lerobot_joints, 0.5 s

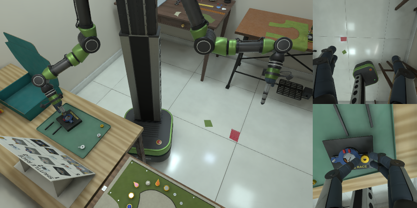R joints 52 -1 75 38 -87 66, 336 -439 65, 0 -1 -100, -58 -81 1, 22, tips 0 -20 146, 12 19 146, -12 19 146. L joints 80 20 81 42 -102 79, 247 722 266, 7 15 -99, 89 -45 0, 126, tips 0 75 145, 12 -74 147, -12 -74 147. Torso joints 836. Base. Camera 1026 268 1022, -64 -10 -76, -13 99 -3
{"right_j1.pos": 52.2, "right_j2.pos": -1.1, "right_j3.pos": 74.6, "right_j4.pos": 38.0, "right_j5.pos": -87.2, "right_j6.pos": 66.4, "right_grip.pos": 17, "right_thumb_x.pos": 0.0, "right_thumb_y.pos": -20.2, "right_thumb_z.pos": 145.5, "right_index_x.pos": 11.5, "right_index_y.pos": 18.7, "right_index_z.pos": 146.5, "right_middle_x.pos": -11.5, "right_middle_y.pos": 18.8, "right_middle_z.pos": 146.3, "left_j1.pos": 80.2, "left_j2.pos": 20.0, "left_j3.pos": 81.1, "left_j4.pos": 41.8, "left_j5.pos": -102.1, "left_j6.pos": 78.6, "left_grip.pos": 100, "left_thumb_x.pos": 0.0, "left_thumb_y.pos": 75.2, "left_thumb_z.pos": 145.4, "left_index_x.pos": 11.5, "left_index_y.pos": -74.1, "left_index_z.pos": 146.5, "left_middle_x.pos": -11.5, "left_middle_y.pos": -74.1, "left_middle_z.pos": 146.5, "t1.pos": 835.7, "forward.pos": 0.0, "left.pos": 0.0, "turn_left.pos": 0.0}

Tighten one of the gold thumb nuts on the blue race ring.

{"right_j1.pos": 43.0, "right_j2.pos": 8.4, "right_j3.pos": 63.2, "right_j4.pos": 7.6, "right_j5.pos": -110.7, "right_j6.pos": 11.6, "right_grip.pos": 17, "right_thumb_x.pos": 0.0, "right_thumb_y.pos": -20.3, "right_thumb_z.pos": 145.6, "right_index_x.pos": 11.5, "right_index_y.pos": 18.5, "right_index_z.pos": 147.0, "right_middle_x.pos": -11.5, "right_middle_y.pos": 18.8, "right_middle_z.pos": 146.8, "left_j1.pos": 80.2, "left_j2.pos": 20.0, "left_j3.pos": 81.1, "left_j4.pos": 41.8, "left_j5.pos": -102.0, "left_j6.pos": 78.6, "left_grip.pos": 100, "left_thumb_x.pos": 0.0, "left_thumb_y.pos": 75.2, "left_thumb_z.pos": 145.4, "left_index_x.pos": 11.5, "left_index_y.pos": -74.1, "left_index_z.pos": 146.5, "left_middle_x.pos": -11.5, "left_middle_y.pos": -74.1, "left_middle_z.pos": 146.5, "t1.pos": 835.7, "forward.pos": 0.0, "left.pos": 0.1, "turn_left.pos": 0.0}
